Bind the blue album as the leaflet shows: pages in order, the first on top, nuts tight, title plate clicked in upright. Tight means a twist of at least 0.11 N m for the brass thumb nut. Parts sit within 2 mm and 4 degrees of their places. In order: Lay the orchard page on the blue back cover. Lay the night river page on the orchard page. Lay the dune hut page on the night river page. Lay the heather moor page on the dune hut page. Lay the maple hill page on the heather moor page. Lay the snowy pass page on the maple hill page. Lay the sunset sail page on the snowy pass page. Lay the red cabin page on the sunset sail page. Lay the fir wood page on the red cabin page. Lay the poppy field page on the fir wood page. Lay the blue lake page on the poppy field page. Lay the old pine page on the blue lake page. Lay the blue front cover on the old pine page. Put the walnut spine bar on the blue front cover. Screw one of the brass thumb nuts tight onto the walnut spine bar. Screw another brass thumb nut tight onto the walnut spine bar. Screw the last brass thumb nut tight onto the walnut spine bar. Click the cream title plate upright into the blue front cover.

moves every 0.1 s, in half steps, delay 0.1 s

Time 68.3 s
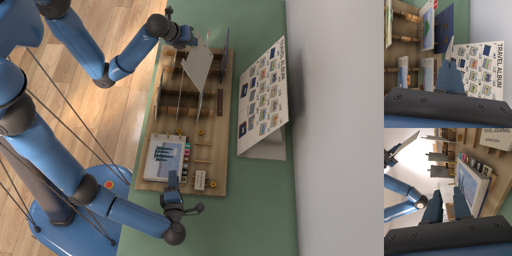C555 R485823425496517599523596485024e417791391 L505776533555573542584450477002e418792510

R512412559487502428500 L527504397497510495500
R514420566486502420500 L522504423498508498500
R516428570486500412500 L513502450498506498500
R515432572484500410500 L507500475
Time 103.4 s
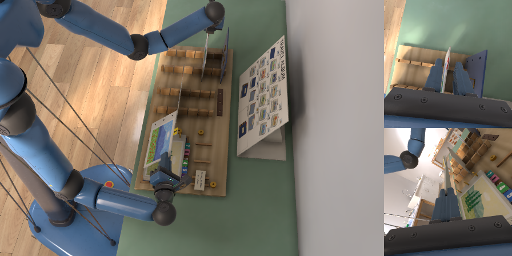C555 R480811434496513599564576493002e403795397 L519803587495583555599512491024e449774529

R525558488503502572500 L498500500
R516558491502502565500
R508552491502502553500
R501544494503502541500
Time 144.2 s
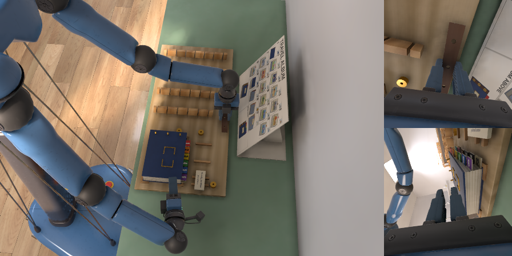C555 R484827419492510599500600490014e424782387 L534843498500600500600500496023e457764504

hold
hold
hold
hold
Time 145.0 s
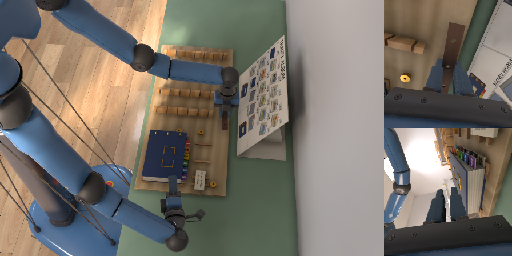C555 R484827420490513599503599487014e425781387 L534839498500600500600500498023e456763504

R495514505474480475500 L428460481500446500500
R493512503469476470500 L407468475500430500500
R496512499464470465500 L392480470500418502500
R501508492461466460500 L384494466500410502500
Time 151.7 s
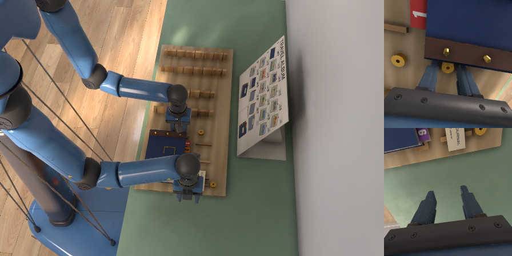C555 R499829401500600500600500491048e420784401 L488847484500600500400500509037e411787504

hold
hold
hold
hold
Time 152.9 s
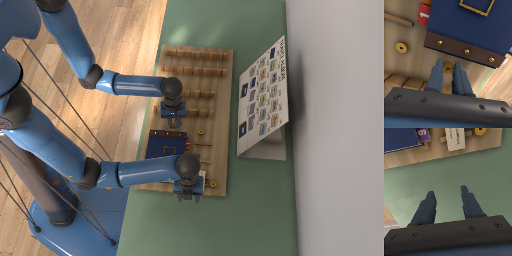C555 R499829401500600500600500491048e420784401 L482834482500600500401501490020e407788504

L413474474500430500500
L433488479500444502500
L457496488498464502500
L481500494498482500500
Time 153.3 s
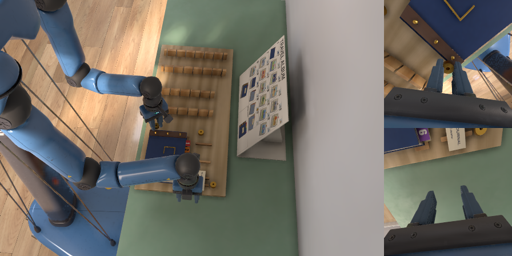C555 R498829401500600500600500491048e420784401 L466829477500600501415501447020e395789508

hold
hold
hold
hold
L503500496
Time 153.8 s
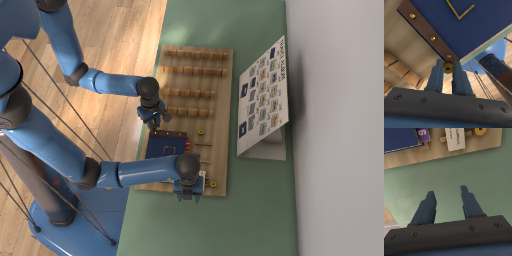C555 R499829401500600500600500491048e420784401 L464829476501600500418501443020e393789509

L505500493
L506502491
L506506491
L503512494
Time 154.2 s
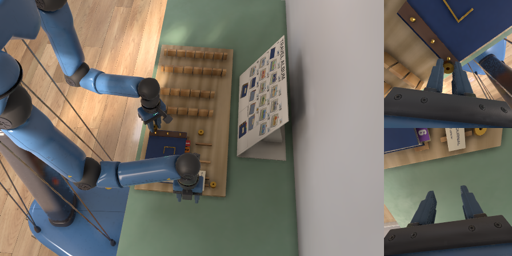C555 R499829401500600500600500491048e420784401 L465829475501600500418501443020e394789508

L500516498
L500518500
L500518500
L498514502
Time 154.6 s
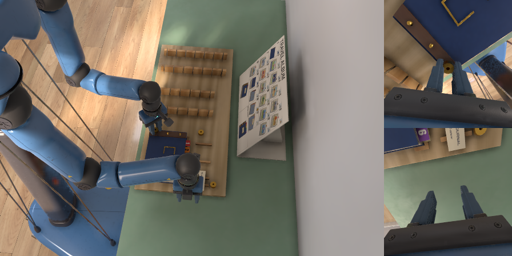C555 R499829401500600500600500491048e420784401 L466833474501600500418501443020e395789508

L500508500
L500504500
hold
hold
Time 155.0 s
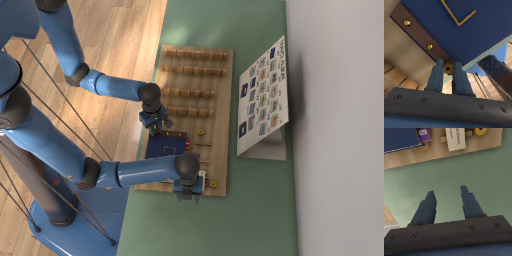C555 R498829401500600500600500491048e420784401 L466834474501600500418501443020e394789508

L500504500502546500500
L500504500502594500500
L500504500500608500500
L500504500500610500500
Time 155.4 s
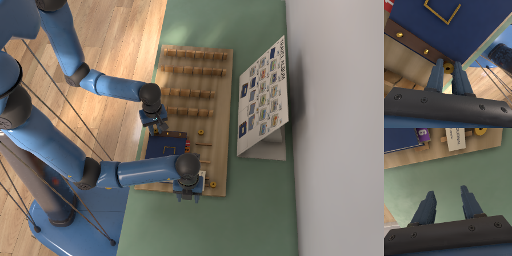C555 R498829401500600500600500491048e420784401 L466834474501600500403501475020e394789508

L500504500502612500500
L500504500502610500500
L500504500500610500500
L500504500500610500500
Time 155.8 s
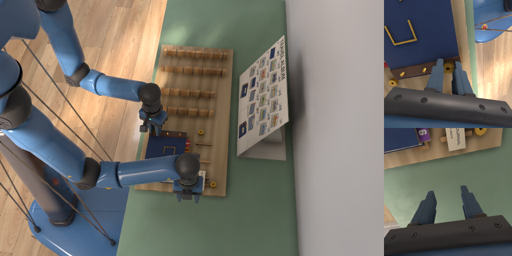C555 R498829401500600500600500491048e420784401 L466834474501600500417500556020e394789508

L500504500502610500500
L500504500502610500500
L500504500500610502500
L500502500500610502500
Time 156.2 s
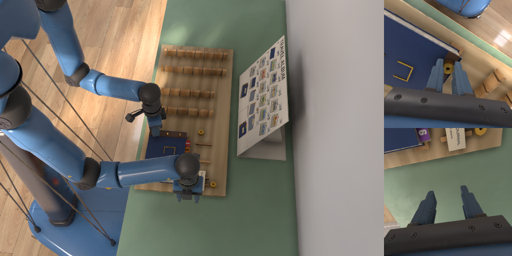C555 R498829401500600500600500491048e420784401 L466834474501600500486500599020e394789508

L500502500502612500500
L500502500502612500500
L500502500500610500500
L500502500500610500500
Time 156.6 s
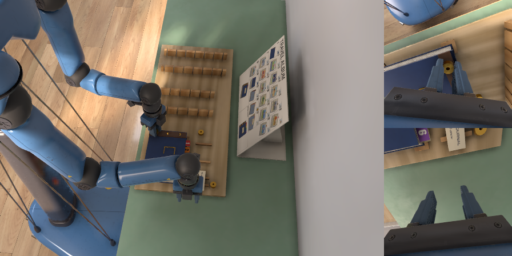C555 R499829401500600500600500491048e420784401 L466834474500600500565500576020e394789508

L500502500502610500500
L500502500500610500500
L500502500500610500500
L500502500500610498500
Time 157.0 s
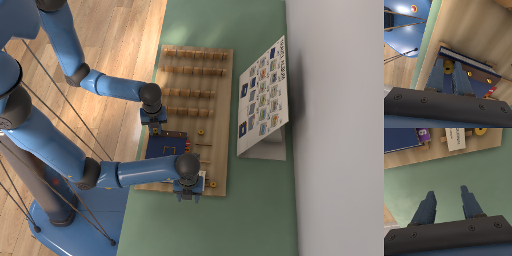C555 R499829401500600500600500491048e420784401 L466834474500600500600500502020e394789508

L500502500500610498500
L500502500500610500500
L500502500500610500500
L500500500500610498500
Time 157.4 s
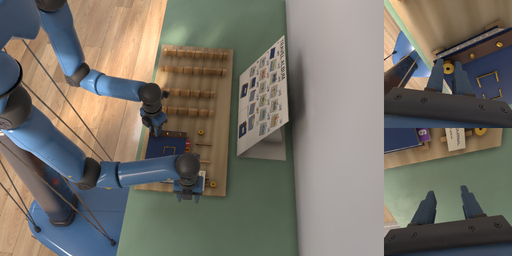C555 R499829401500600500600500491048e420784401 L466835474500600500568500427020e394789508

L500500500500610500500
L500500500502602500511
L500500500500564500500
L500500500500522500500
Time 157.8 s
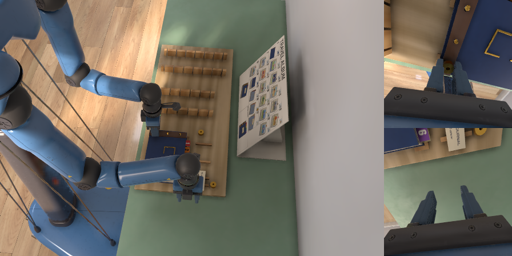C555 R499829401500600500600500491048e420784401 L466835474500600500492500400020e394789508

hold
hold
L500500500
hold
hold
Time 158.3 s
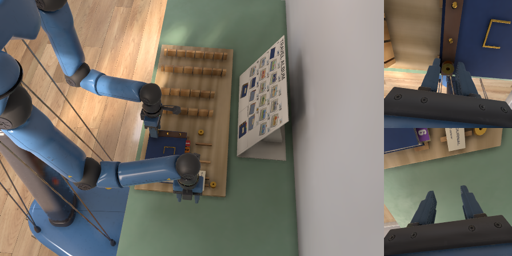C555 R499829401500600500600500491048e420784401 L466835474500600500483500402031e394789508

hold
L500500500500452500500
L500500500500402500500
L500500500500388500500
L500500500500386500500
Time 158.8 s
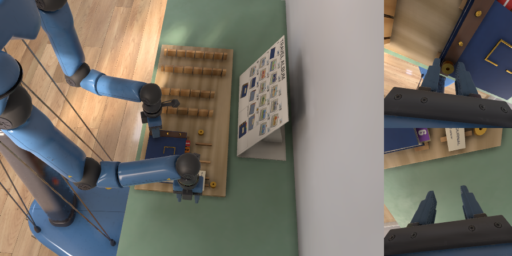C555 R499829401500600500600500491048e420784401 L466835474500600500520500402031e394789508

L498498500500386500500
L498498500500386498500
L500500500500386498500
L500500500498386500500
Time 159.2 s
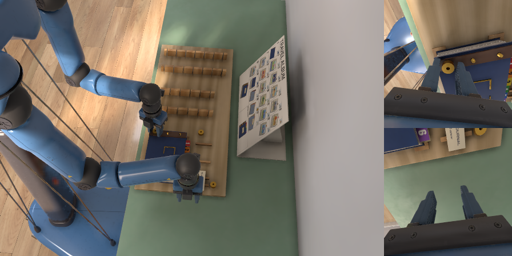C555 R499829401500600500600500491048e420784401 L466835474501600501593500462031e394789508

L500500500498386500500
L500500502500386500500
L500500502500386500500
L500500500500386500500
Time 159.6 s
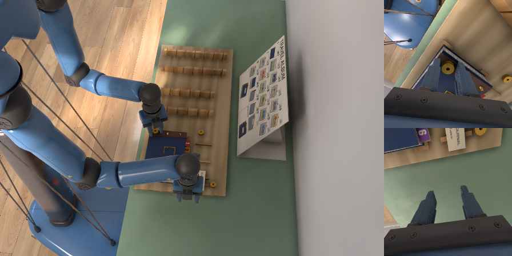C555 R499829401500600500600500491048e420784401 L466835474501600500588499548031e394789508

L498500500500386500500
L498498500498386500500
L500498500498386500500
L500500500500386500500
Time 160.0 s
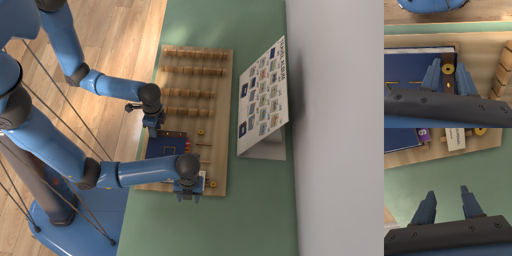C555 R499829401500600500600500491048e420784401 L465835474501600500519500598031e394789508

L500500500500386500500
L500500500498386500500
L500500500498386500500
L500500500500386500500
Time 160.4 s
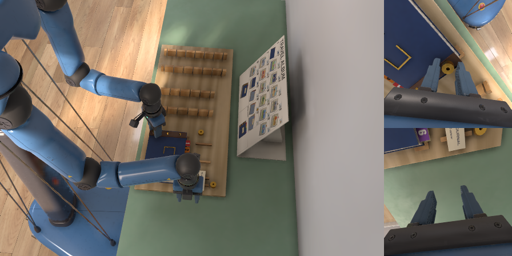C555 R499829401500600500600500491048e420784401 L466835474500600500445500584031e394789508

L500500500500386500500
L500500500500386500500
L500498500500386500500
L500498500498386500500
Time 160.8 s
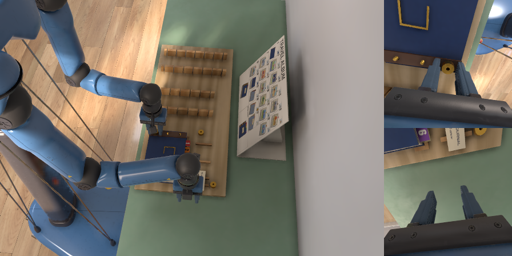C555 R499829401500600500600500491048e420784401 L466835474500600500401500511031e394789508

L500500500498386498500
L498500500500394500469
L498500500500434500500
L500500500500476500500
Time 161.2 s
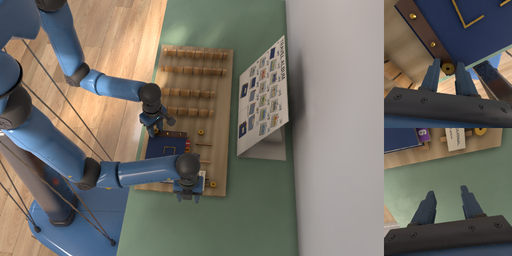C555 R499829401500600500600500491048e420784401 L465835474500600500431500428031e394789508

hold
hold
hold
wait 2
L500498500500550500500
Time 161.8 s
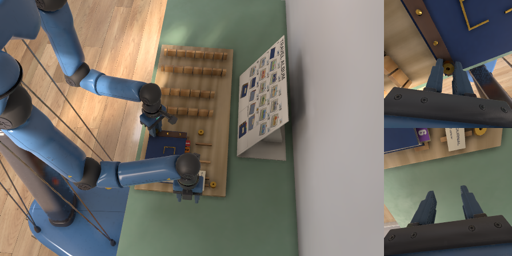C555 R499829401500600500600500491048e420784401 L466835474500600500434500424021e394789508

L500500500500598500500
L500500500500612500500
L500500500500614500500
L500500500502614500500
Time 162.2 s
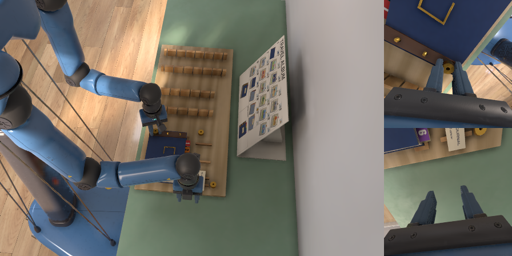C555 R499829401500600500600500491048e420784401 L466835474500600500401500485021e394789508

L500500500502614500500
L500500500500614500500
L500500500500614500500
L500500500500614500500
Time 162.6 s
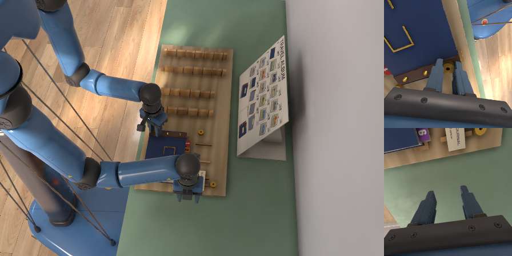C555 R499829401500600500600500491048e420784401 L466835474500600500425500566021e394789508

L500500500500616500500
L498500500500614500500
L498500500502614500500
L498500500502614500500
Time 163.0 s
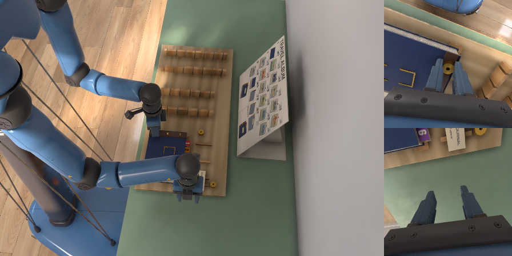C555 R499829401500600500600500491048e420784401 L466835474500600500504500600021e394789508

L500500500500614500500
L500500500500614500500
L500500500502614500500
L500500500502614500500
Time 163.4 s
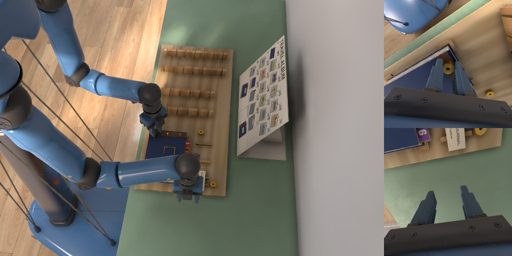C555 R499829401500600500600500491048e420784401 L466835474500600500572500569021e394789508

L500500502500614500500
L500500502500616500500
L500500500500614498500
L500500500500614500500
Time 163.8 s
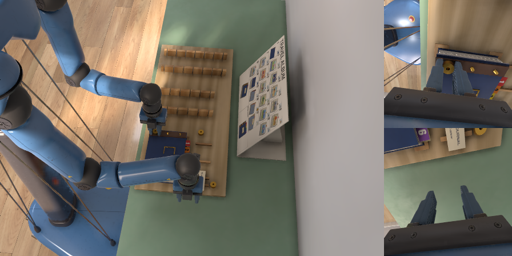C555 R499829401500600500600500491048e420784401 L466835474500600500597500477021e394789508

L500500500500614500500
L500500500500614498500
L500500500502614500500
L500500500500614500500
